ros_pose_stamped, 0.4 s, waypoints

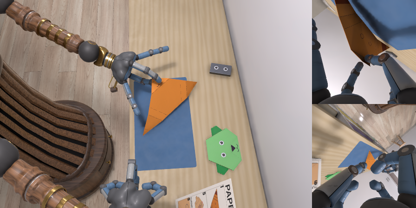R 559 -390 133, 4 71 -70, 4 70 71, 15, tips 0 0 179, 34 0 132, 0 34 132, -34 0 132. L 630 -10 120, 90 -36 -26, -20 20 -96, 13, tips 0 16 179, 146 0 157, 0 -16 179, -146 0 157. Base. Camera 677 -626 1077, -5 47 -88, 100 -2 -6
right_pose: {position: {x: 0.5591, y: -0.3903, z: 0.1328}, orientation: {x: 0.025, y: 0.923, z: 0.384, w: 0.013}}
right_gripper: {position: 0.0145}
right_thumb: {thumb_x: 0.0000, thumb_y: 0.0001, thumb_z: 0.1786}
right_index: {index_x: 0.0344, index_y: 0.0002, index_z: 0.1322}
right_middle: {middle_x: 0.0000, middle_y: 0.0342, middle_z: 0.1325}
right_ring: {ring_x: -0.0341, ring_y: 0.0001, ring_z: 0.1318}
left_pose: {position: {x: 0.6302, y: -0.0099, z: 0.1200}, orientation: {x: -0.406, y: 0.682, z: -0.484, w: 0.369}}
left_gripper: {position: 0.0128}
left_thumb: {thumb_x: 0.0000, thumb_y: 0.0161, thumb_z: 0.1789}
left_index: {index_x: 0.1459, index_y: 0.0000, index_z: 0.1574}
left_middle: {middle_x: -0.0003, middle_y: -0.0163, middle_z: 0.1789}
left_ring: {ring_x: -0.1459, ring_y: 0.0000, ring_z: 0.1575}
base: {forward: 0.0000, left: 0.0000, turn_left: 0.000}

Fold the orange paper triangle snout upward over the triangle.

right_pose: {position: {x: 0.5593, y: -0.3900, z: 0.1329}, orientation: {x: 0.026, y: 0.923, z: 0.384, w: 0.014}}
right_gripper: {position: 0.0152}
right_thumb: {thumb_x: 0.0000, thumb_y: -0.0003, thumb_z: 0.1791}
right_index: {index_x: 0.0345, index_y: 0.0002, index_z: 0.1321}
right_middle: {middle_x: 0.0001, middle_y: 0.0343, middle_z: 0.1324}
right_ring: {ring_x: -0.0342, ring_y: 0.0001, ring_z: 0.1318}
left_pose: {position: {x: 0.6314, y: -0.0104, z: 0.1159}, orientation: {x: -0.286, y: 0.734, z: -0.571, w: 0.234}}
left_gripper: {position: 0.0124}
left_thumb: {thumb_x: 0.0000, thumb_y: 0.0153, thumb_z: 0.1780}
left_index: {index_x: 0.1462, index_y: 0.0000, index_z: 0.1580}
left_middle: {middle_x: -0.0003, middle_y: -0.0158, middle_z: 0.1783}
left_ring: {ring_x: -0.1462, ring_y: 0.0000, ring_z: 0.1580}
